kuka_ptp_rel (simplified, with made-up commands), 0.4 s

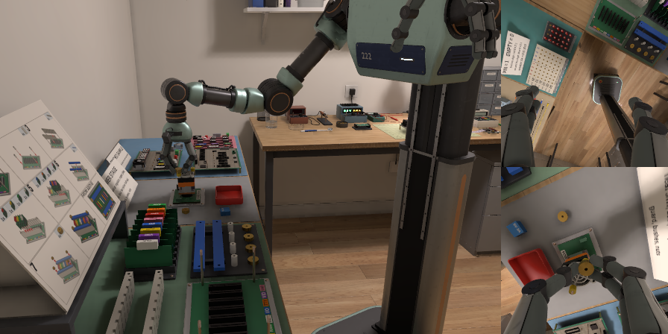R joints 32 16 70 14 -102 35, 574 -362 110, 0 0 -100, 76 -65 0, 13, tips 0 -15 145, 12 15 146, -12 14 146. L joints -2 146 113 -36 69 -77, 411 362 495, 0 0 -100, 0 -100 0, 126, tips 0 75 145, 12 -74 147, -12 -74 147. Torso joints 806. Base. Camera 948 782 526, -45 -83 -33, -88 48 0

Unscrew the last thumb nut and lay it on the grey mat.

R: PTP_REL {A1 0.17, A2 0.12, A3 -0.37, A4 -0.12, A5 -0.06, A6 -47.86}
R: GRIP(0.1)
R: SET_thumb({thumb_x 0.0, thumb_y -1.1, thumb_z 1.0})
R: SET_index({index_x 0.0, index_y 0.2, index_z 0.5})
R: SET_middle({middle_x 0.0, middle_y 1.2, middle_z 0.3})
